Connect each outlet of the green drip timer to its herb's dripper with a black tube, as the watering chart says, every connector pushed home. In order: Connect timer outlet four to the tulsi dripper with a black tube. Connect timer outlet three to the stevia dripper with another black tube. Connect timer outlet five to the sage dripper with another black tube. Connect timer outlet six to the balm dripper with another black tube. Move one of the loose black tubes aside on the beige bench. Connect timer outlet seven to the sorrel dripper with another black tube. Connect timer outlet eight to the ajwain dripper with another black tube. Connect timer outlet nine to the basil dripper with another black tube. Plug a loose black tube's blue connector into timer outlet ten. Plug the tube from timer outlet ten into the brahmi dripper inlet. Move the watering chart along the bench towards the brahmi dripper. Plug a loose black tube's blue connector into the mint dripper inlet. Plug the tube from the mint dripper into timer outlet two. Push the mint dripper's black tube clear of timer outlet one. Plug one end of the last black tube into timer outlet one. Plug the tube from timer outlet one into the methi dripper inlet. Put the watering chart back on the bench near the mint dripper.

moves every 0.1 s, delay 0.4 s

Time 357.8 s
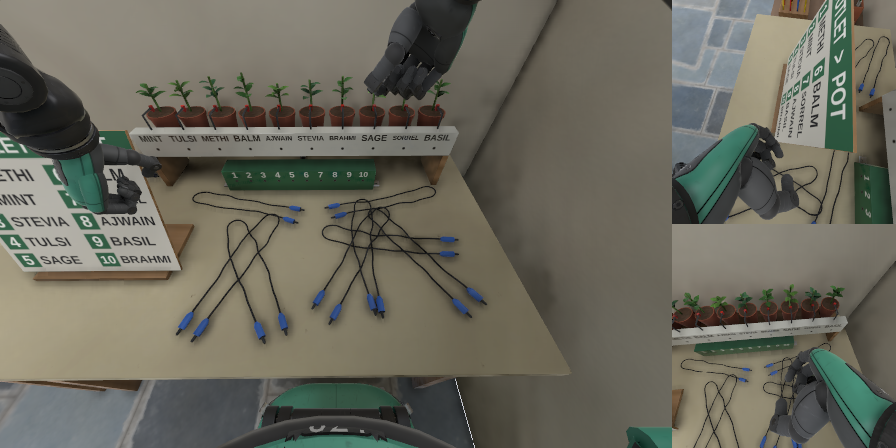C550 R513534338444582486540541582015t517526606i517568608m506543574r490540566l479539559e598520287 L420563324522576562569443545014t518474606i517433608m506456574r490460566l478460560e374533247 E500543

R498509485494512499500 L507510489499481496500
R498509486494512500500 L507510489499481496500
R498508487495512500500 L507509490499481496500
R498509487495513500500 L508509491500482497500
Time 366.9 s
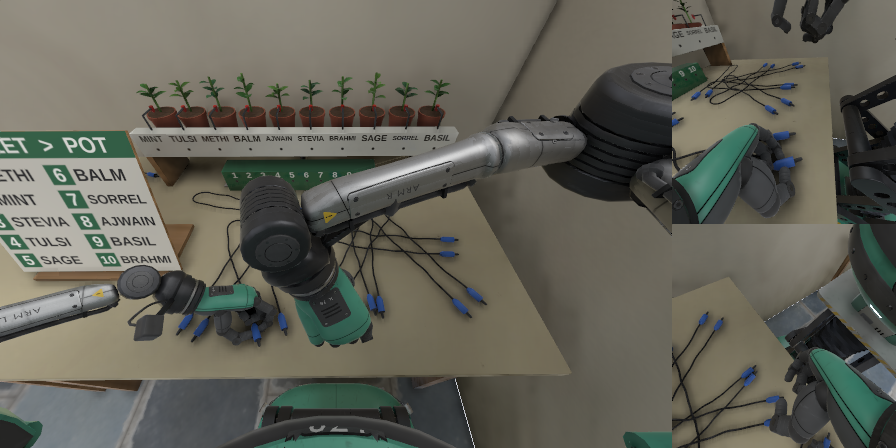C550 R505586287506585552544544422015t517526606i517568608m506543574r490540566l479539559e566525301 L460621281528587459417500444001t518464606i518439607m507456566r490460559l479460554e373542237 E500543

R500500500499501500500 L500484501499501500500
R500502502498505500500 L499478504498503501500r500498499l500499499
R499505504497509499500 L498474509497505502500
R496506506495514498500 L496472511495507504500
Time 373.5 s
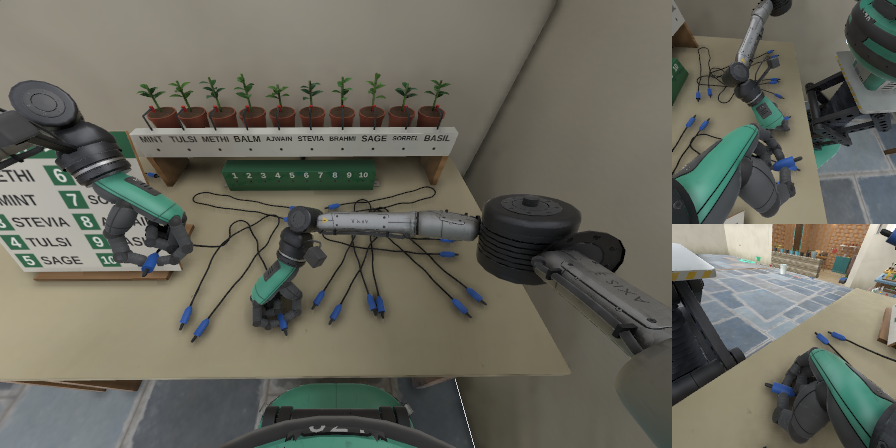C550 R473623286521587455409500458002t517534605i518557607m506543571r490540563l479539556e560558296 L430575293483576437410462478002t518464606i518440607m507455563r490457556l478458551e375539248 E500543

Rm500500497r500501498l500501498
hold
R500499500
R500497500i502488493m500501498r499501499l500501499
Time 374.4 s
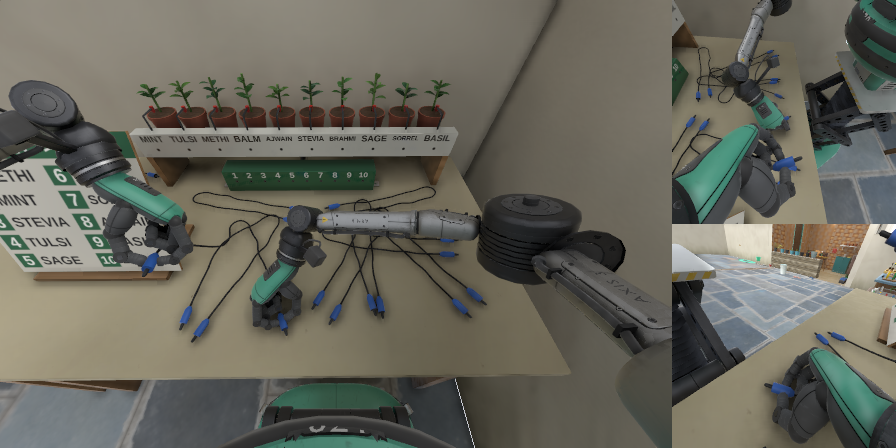C550 R473622286521587455409500458002t518534606i520557608m506544564r490541558l478541552e560558296 L430575293483576437410462478002t518464606i518440607m507455563r490457556l478458551e375539248 E500543

R507474499505495499500t503506497r500501499 L516503525507503501500i501504499
R509469500506493498500t501507496i500492496 L520505529509505502500
R510465499508490497500t501509495i501491494 L523507533510508504500t501493496i501505498
R512463498509487496500t501510495i502490494 L525509536510510505500t501492496i501506497
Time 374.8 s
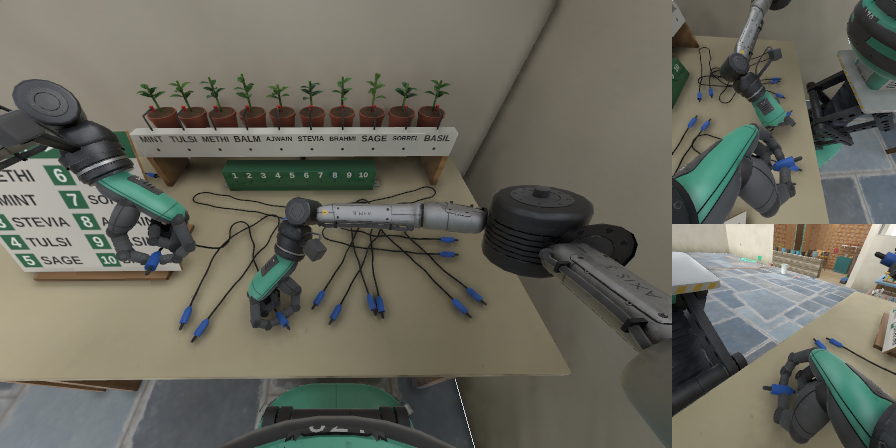C550 R474616286522587456410501457002t517534607i522556608m506545562r490542556l478542551e561555297 L431575295483577439411462477002t518464606i518440607m507455563r490457556l478458551e375539250 E500543

R512464499510485496500t501511494i502489493 L525510535510513505500t501491495i501507496
R511467500510485496500t501512494i502488493 L523510531510515505500t501490495i501509496e524502532
R510471500509484496500 L520510527509516505500t501489494i502510495e524501528
R510474500509484496500 L518509525508517505500
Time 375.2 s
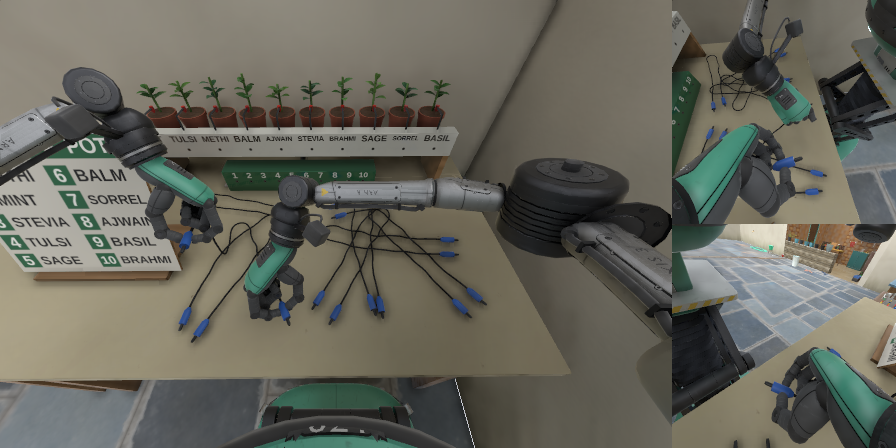C550 R477604286528590467415507448003t518534606i518557608m506545562r490543556l478542551e564546299 L438577307476583449410461479002t518464606i519440607m507455563r490457556l478458551e381544261 E500543

R510476501509484497500t502512493i497488492 L517508522507517505500
R510479502509484497500 L516508520506517505500
R510481502509484497500 L515507518505518504500
R509482502508484497500 L514506517505518504500
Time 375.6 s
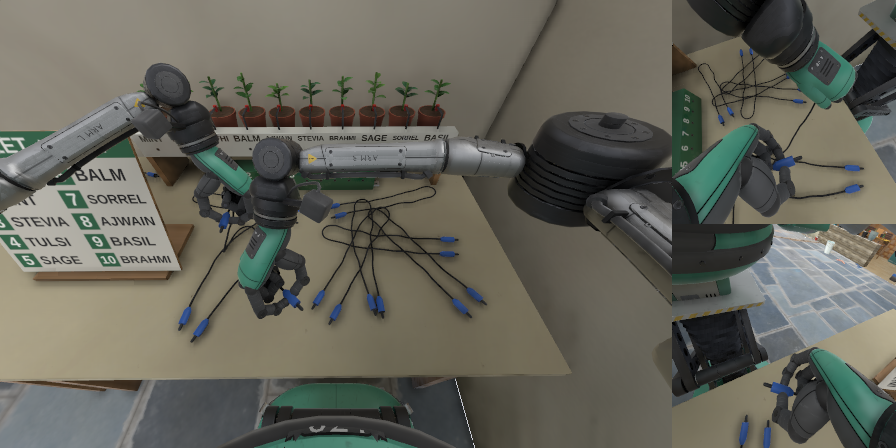C550 R483590287538592487428520433002t518534606i524556608m506545562r490543556l478542551e562534301 L447581321461586467410456492000t518463606i518440607m507455563r490457556l478458551e392546276 E500543

R509483503508485498500t504512493i497488492 L512505515505518505500e516493513
R509484504508485498500t505511494i497489493 L511505514505518505500e514488512
R509485505508485498500t504507496i497492495 L511503513505518504500e513490510
R509485505508485498500t503508496i500492496 L511502512505517504500
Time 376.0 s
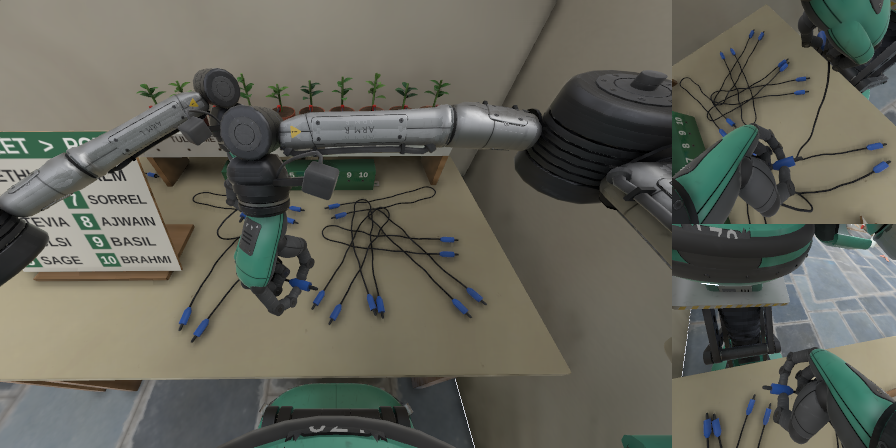C550 R487580289542591509447532422002t517534606i524556608m506545562r490543556l478542551e560526301 L453585331449585485414450511000t518463606i519440607m507455563r490457556l478458551e402547285 E500543

R509486505508485499500t500505498i501495498 L510502512504517504500
R509487506508485499500 L509501511504518504500t501493497i500507497m500500499
R509487508508486499500i501495497 L508499511504518504500t501496498i500504498
R509487509508486499500 L508498510504518505500i500504498
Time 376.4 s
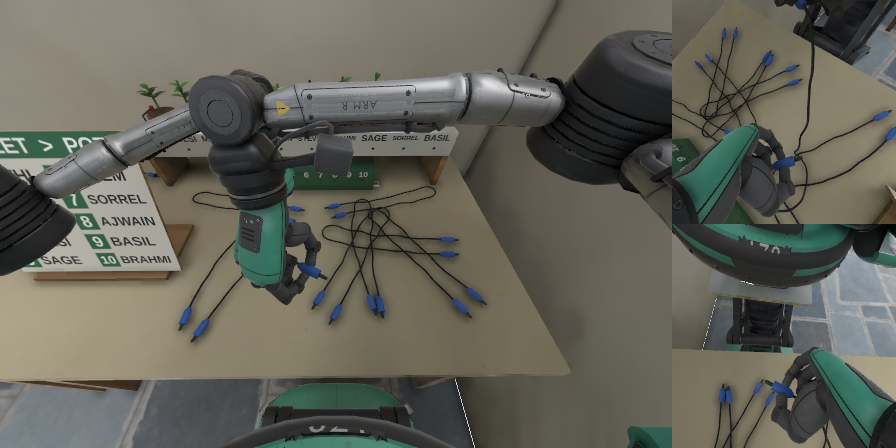C550 R490573292540587529466543416002t520534606i518556608m506545562r490543556l478542551e559520301 L458587338442581505423443529000t518463606i519440607m507455563r490457556l478458551e409544290 E500543

R510487509507486500500 L507497510504518505500
R510487510507486500500 L507495510505518505500
R511486511507487500500 L507493510505517504500
R511486513507487500500 L506491510505517505500
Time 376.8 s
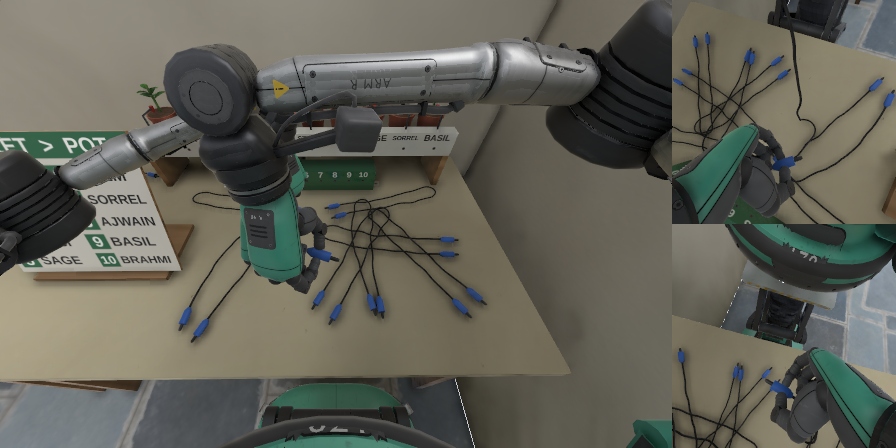C550 R494568296533582546485553417003t520534607i518557609m506545562r490543556l478542551e561515300 L461587344441577524436437544001t518463606i518439607m507455562r490457556l478458551e414542293 E500543

R511486514507487500500 L505489510505518505500
R511485516507487500500e516485492 L505487510504518505500
R512484518507488500500e518480489 L504484510505517505500
R513483521507488500500e520484489 L504480511506516506500
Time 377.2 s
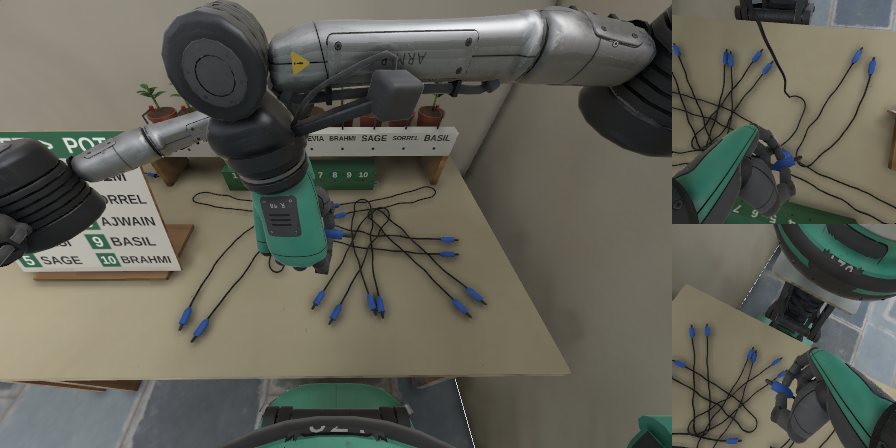C550 R498562301522577560501561421003t520534606i518557608m506545562r490543556l478542551e565511298 L465585349444570544454430554001t519463606i518439607m507455562r490457556l478458551e417540295 E500543

R514481524507489500500e520492491 L503474512506516506500
R515478528507490500500e521495491 L503469513506516506500
R516477532506491500500e519496491 L502464514507515506500
R516477533505493499500 L501461514507513505500
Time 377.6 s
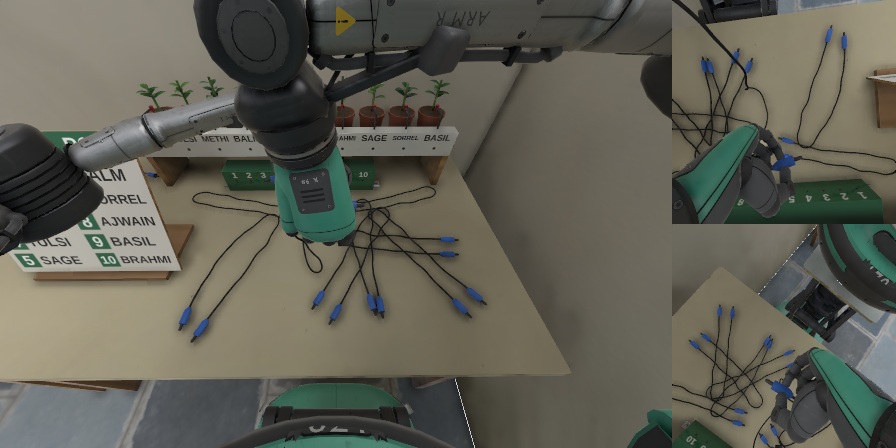C550 R502555308509571570515569429003t520534606i518557608m506545562r490543556l478542551e572505295 L467579354453563562474423558001t519463606i518439607m507455562r490457556l478458551e418536295 E500543

R513481526504496499500t499505497 L501466511505509504500
R508488517t499506497i501493496 L500478506503505503500
R503494508501499500500 L500489503
hold
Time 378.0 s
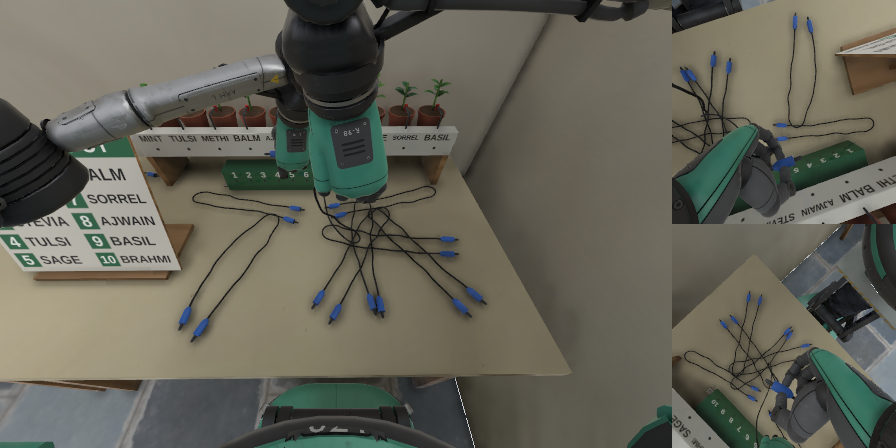C550 R508546320498564577525575438003t520534606i518557608m506545562r490543556l478542551e581503291 L468567360464553577494416554001t519463606i518439607m507455562r490457556l478458551e418530296 E500543

R500500500 L500499500
hold
hold
hold
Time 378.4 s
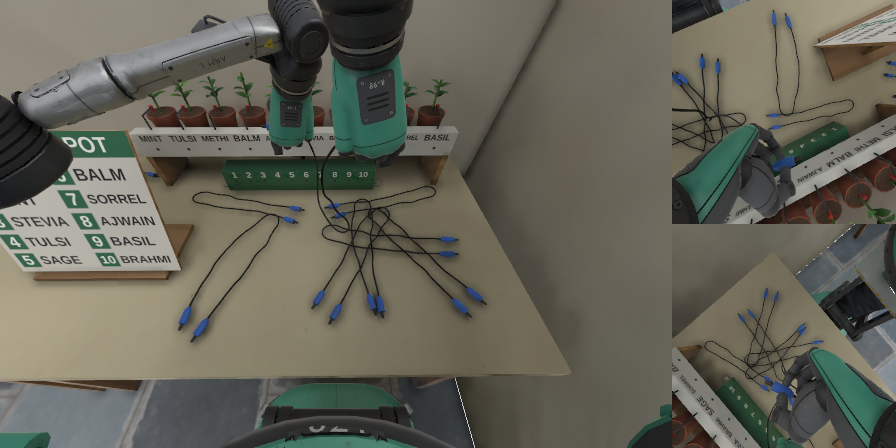C550 R512541328495562579528576442003t518534606i518557608m506545562r490543556l478542551e583502290 L469556364469547583503413550001t519463606i518439607m507455562r490457556l478458551e419525296 E500543

hold
hold
B500504500
B500514500
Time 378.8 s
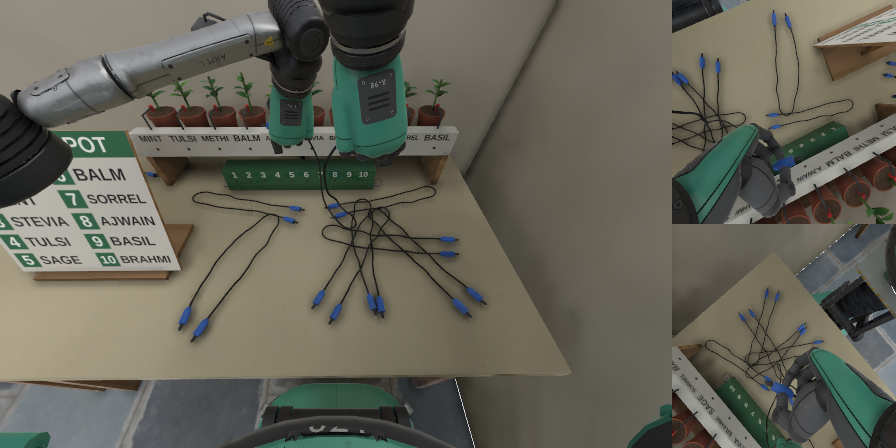C550 R512541328495561579528576442003t518534606i518557608m506545562r490543556l478542551e584502290 L469556364469547583503413550001t519463606i518439607m507455562r490457556l478458551e419525296 E500543

B500527500
B500539500
B500548500
B500552500
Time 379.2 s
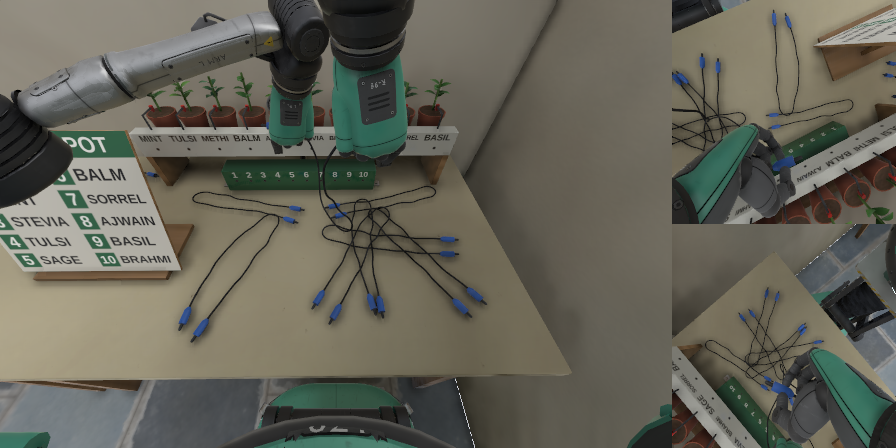C550 R512541328495561579528577442003t518534606i518557608m506545562r490543556l478542551e583502290 L469556364469547583503413550001t519463606i518439607m507455562r490457556l478458551e418525296 E500543

B500551500
B500546500
B500537500
B500525500
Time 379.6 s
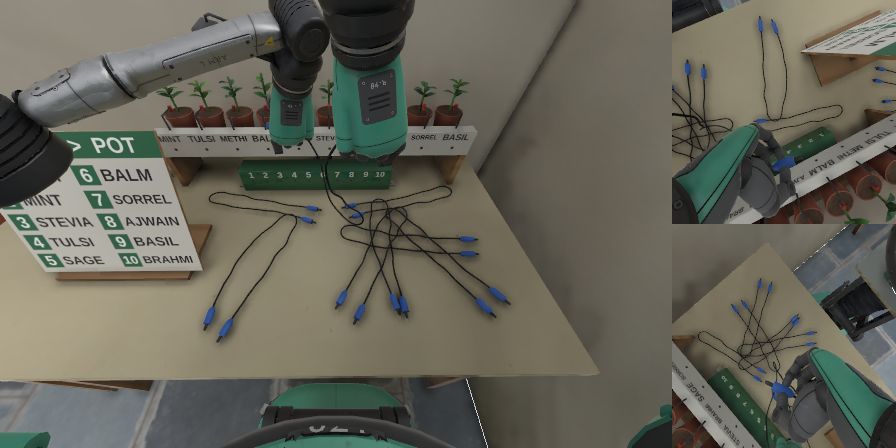C550 R512541328495561579528577442003t518534606i518557608m506545562r490543556l478542551e583502290 L469556364468547583503413550001t519463606i518439607m507455562r490457556l478458551e419525296 E500543

B500512500
hold
hold
hold
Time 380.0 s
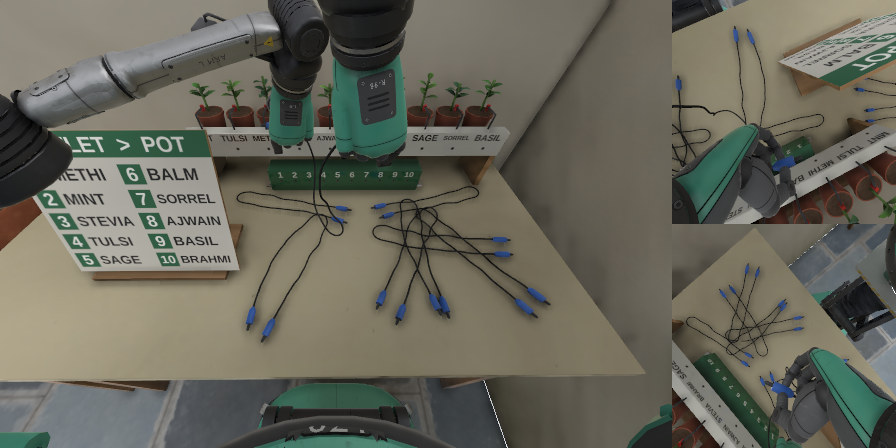C550 R512541328495561579529576442003t518534606i518557608m506545562r490543556l478542551e585502290 L469556364469547583502413550001t519463606i518439607m507455562r490457556l478458551e420525296 E500543

hold
hold
hold
hold
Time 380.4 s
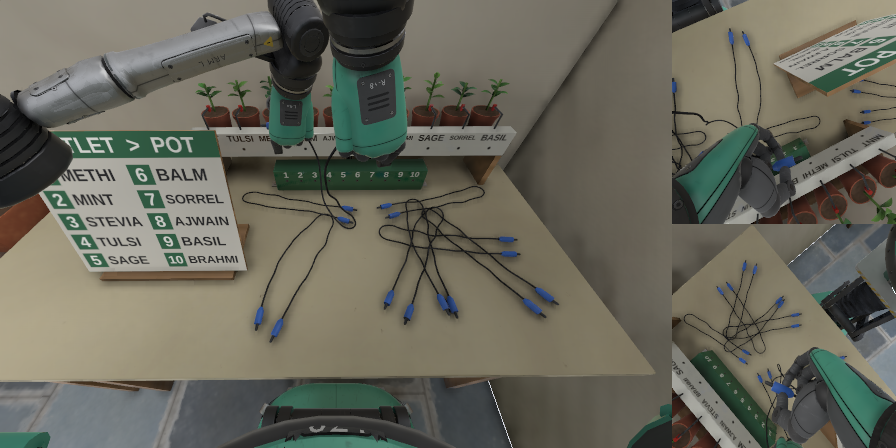C550 R512541328495561579528576442003t518534606i518557608m506545562r490543556l478542551e583502290 L469556364469547583503413550001t519463606i518439607m507455562r490457556l478458551e418525296 E500543

hold
R501506502500499500500t500507497i502491495m500500501 L498500507499499502500t500494497i501506497m500500501
R500513506501497500500t501511494i503487492l500499500 L494501516498497504500t500491495i501509496
R500524512501494499500t501512494 L488501529496496508500
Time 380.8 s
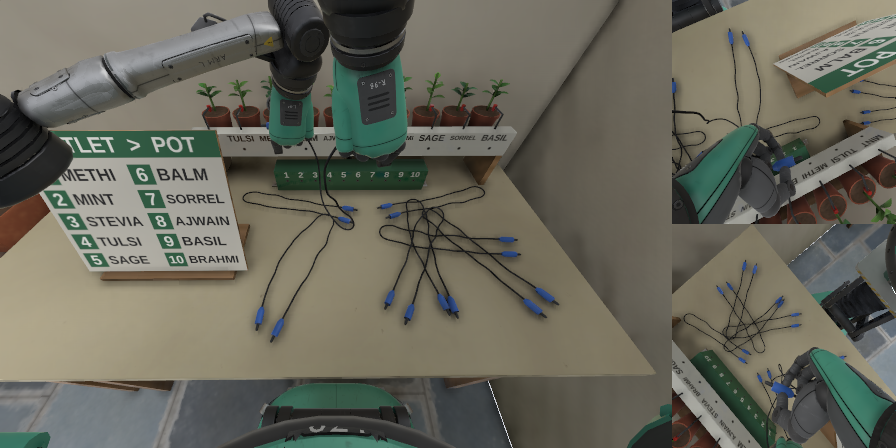C550 R512541328495561579528576442003t518534606i518557608m506545562r490543556l478542551e584502290 L469556364469547583502413550001t519463606i518439607m507455562r490457556l478458551e419525296 E500543

R500531517501490499500t501513494i503487492 L483501539494496513500
R499532519500488498500i503487492 L480498539492498516500t501490495i502510495
R498528519500486498500t501515492i503485490 L479494533492501517500t501487493i502512494
R496524518499486497500t502517491i504483489 L478490526493504517500t502485492i503514493
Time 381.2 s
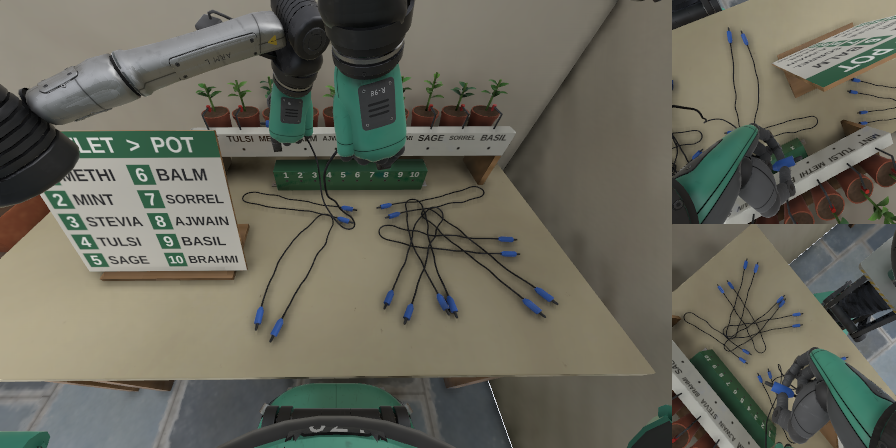C550 R512543329494561579529577443002t518534606i518557608m506545563r490543556l478542551e584504290 L468556367466547581504414551001t518463606i518440607m507455563r490457556l478458551e421524297 E500543

R495520517499486497500t502519489i504481487 L478488520494506518500t502483490i503515491
R493517516499486496500t502521487i504480485 L478487514495507518500t502481488i503517489
R494516516500486496500t502519489i504481487m500500499 L479487511495508517500t503479486i501519488
R494516516500486496500t501515492i503485490r500501499l501501500 L480486507496509517500t503481487i501517489m500500499
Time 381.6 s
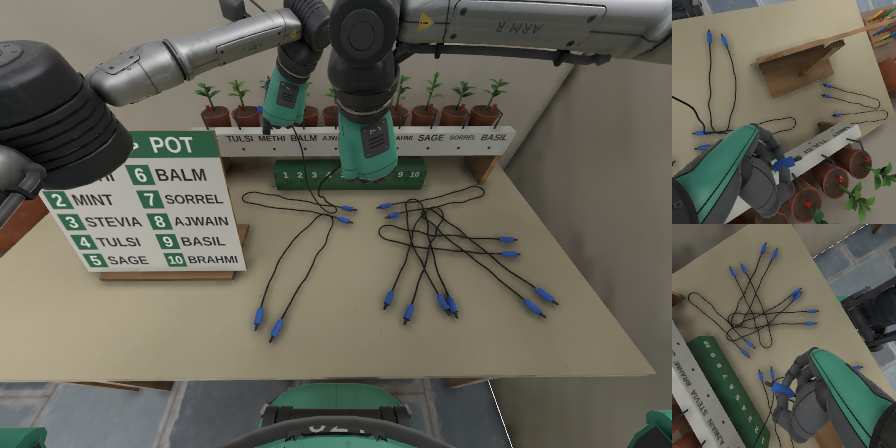C550 R511556337483561577541576449002t518534606i519556608m506545563r490543556l478542551e585510292 L459556382453548575519423561000t518463606i518440607m507455563r490457556l478458551e437522300 E500543

R493516515500486496500t501511495i502488493 L481486504497510517500t503485491i502513493m500499498r499499499
R492515514500487495500t501510495i502489493 L480486500498511516500t503490494i502509495l500499499
R492516514500487495500 L479485498499512515500t502491495i499508496
R492517515500487495500 L479484495499512515500t502490494i498509495
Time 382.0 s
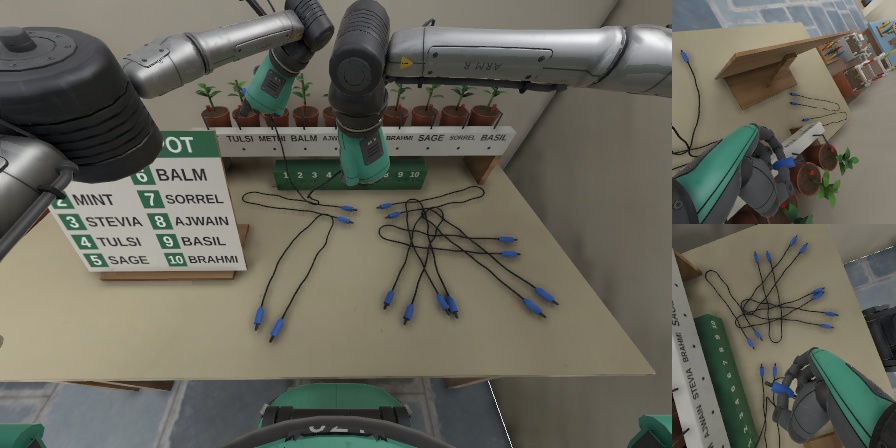C550 R508565344471564571554572457002t518534606i519556608m506545563r490543556l478542551e584514294 L450551389449542575542436564000t517462606i519440607m507455563r490457556l478458551e444520300 E500543

R492519516500488495500t501512494i500488492r500500501 L479484492499512515500t502491495i500508496m500500501l500500501
R491521516501488495500e485505506 L480484489499513514500
R491524516501488495500t502514492i500486491 L479483486500514513500t502489494i502509496
R490528517501488494500t504517490i498485490l500499500 L477482481500514513500l501501500
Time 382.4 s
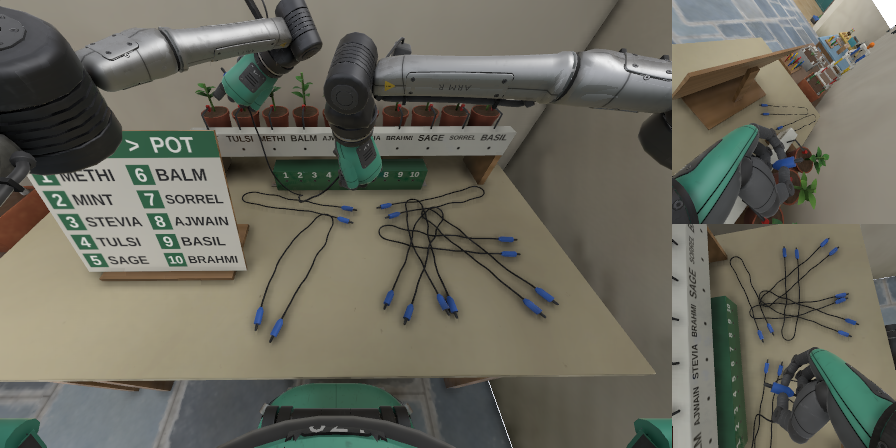C550 R504572350462567564567568468002t517534606i521556608m506545562r490544555l478542550e580517296 L441544390453533582566451557001t517463606i520440607m507454561r490457555l478458550e435517299 E500543

R489533518501488494500t505519489i499483488 L476481477498514512500
R487539519502489494500t505521487i503481486 L476481472497514511500
R488544519502490494500t504522486i505479485 L477481468496513509500t502487493i501511494
R488547518502492494500 L479483465495511507500t502490494i501509495
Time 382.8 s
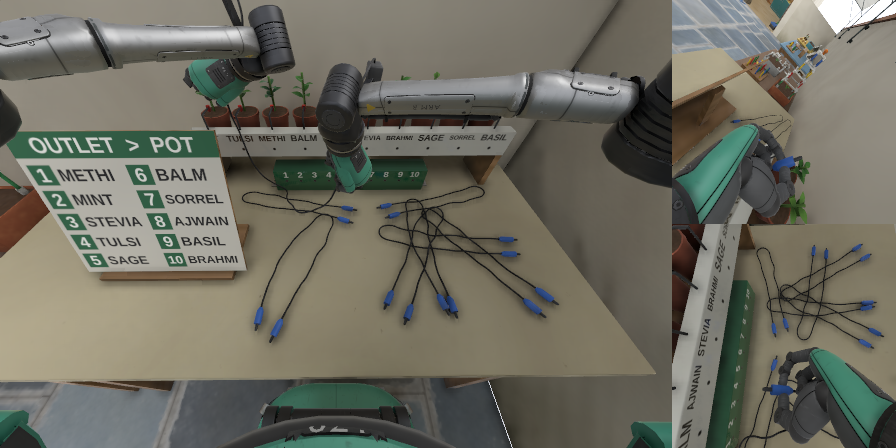C550 R501581356457570556576562482002t516534607i524555608m506545562r490543556l478543551e575520298 L433537386464525590584467543001t518463606i519440607m506454562r490456555l477457551e418511293 E500543

R490544516502495495500 L483485467494508505500t502487493i502511494
R493535511501497497500 L488489475494505503500t502485491i503513493
R496523507 L493493484496502502500t502483489i503515491
R498511503 L497497493498501501500t502482488i502517490
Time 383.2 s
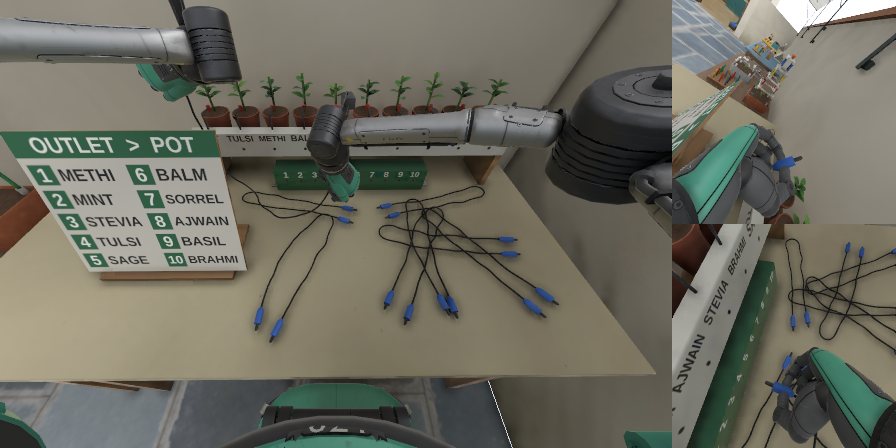C550 R495598364454574550584555495002t518535606i519556608m506545562r490543556l478542551e565528301 L424529374479524595595483525001t518463606i519440607m506454562r490456555l478458550e399506280 E500543

R500503500501500500500t503520488i504480486 Lt502485491i500514492
R501500500t503516491i504484489r499500499l500501499 Lt502490494i501510495m500500499l500499499
Rt502512494i502488492m500501499r499501498 Lt502491495i501508496l500499500
Rt502510495i502489493r500500499
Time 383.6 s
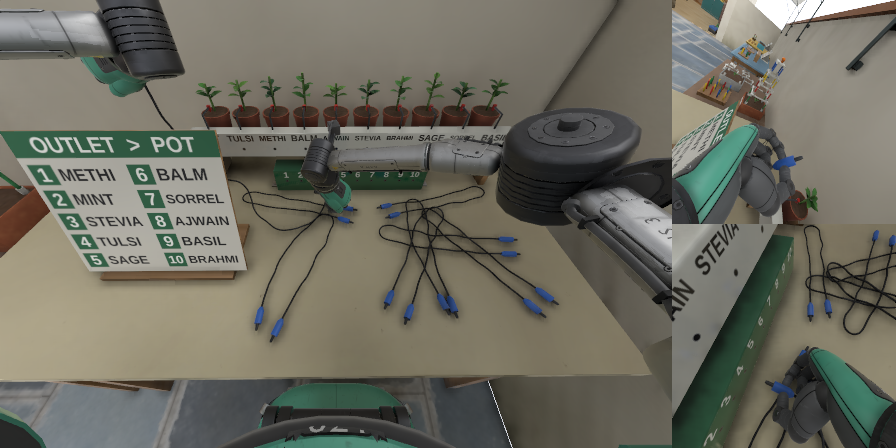C550 R492613369455576548586550501002t518535606i519556608m506545562r490543556l478542551e557536301 L419525363486530594598490518000t518462606i521440607m506454562r490456555l478458550e389505268 E500543

Rl501500500 Lt501491495m500500501l501500501
Rm500499501
hold
hold
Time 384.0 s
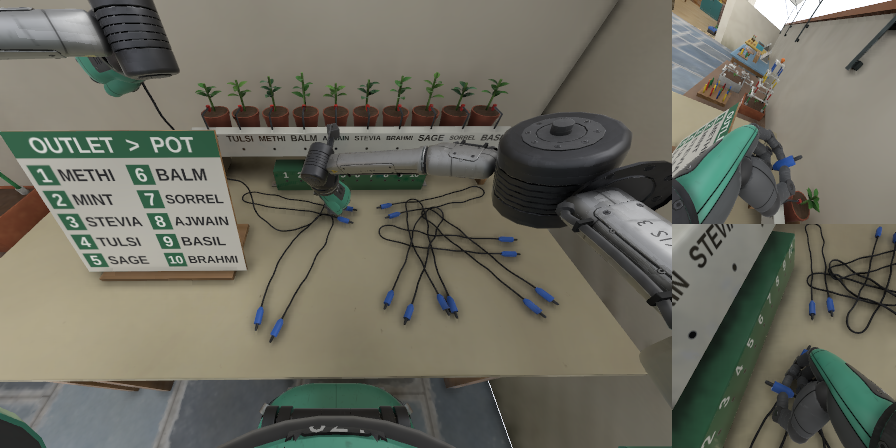C550 R492614369455575548586550501002t518534606i519556608m506545562r490544555l478542550e556537301 L418525363486531594598490517001t519463606i519440607m507454562r490456555l478458550e388506268 E500543

hold
R501501505498500500500
R503502510496500501500t503509496i497490494r499500501l500500501
R503503512495499501500i497491494
